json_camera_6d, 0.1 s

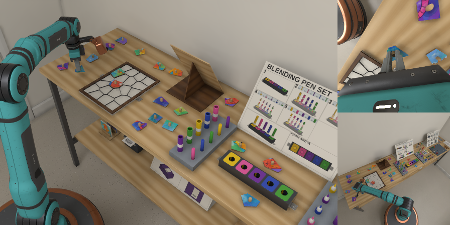R -439 -218 1712, 0 72 69, -24 -67 70, 11. Base. Camera 1092, -1 -72 -69
{"arm": {"position": [-0.439, -0.218, 1.712], "rotation": [-0.972, 0.167, -0.167, -0.237, -0.674, 0.700], "gripper": 0.011}, "base": [0.000, 0.000, 0.000]}

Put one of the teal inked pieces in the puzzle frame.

{"arm": {"position": [-0.406, -0.221, 1.702], "rotation": [-0.810, 0.409, -0.420, -0.586, -0.560, 0.586], "gripper": 0.000}, "base": [0.000, 0.000, 0.000]}
